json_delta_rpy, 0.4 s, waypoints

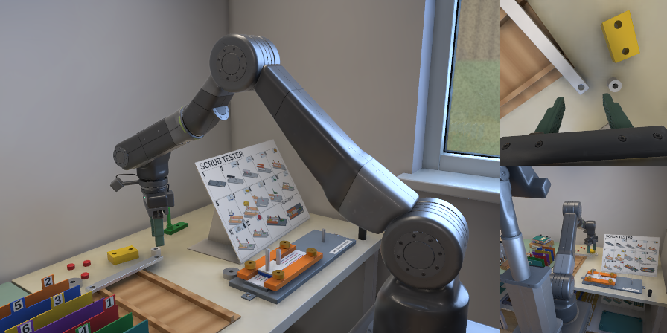R 699 11 78, -1 -1 -100, 84 -55 0, 56. Base. Camera -115 690 508, 59 -77 -24, -80 -61 -1

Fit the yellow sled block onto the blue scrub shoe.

{"arm": {"position": {"x": 97.1, "y": 29.0, "z": -29.0}, "rotation": {"roll": 0.2, "pitch": -0.1, "yaw": 14.2}}, "base": {"forward": 0.1, "left": 0.1, "turn_left": 0.0}}
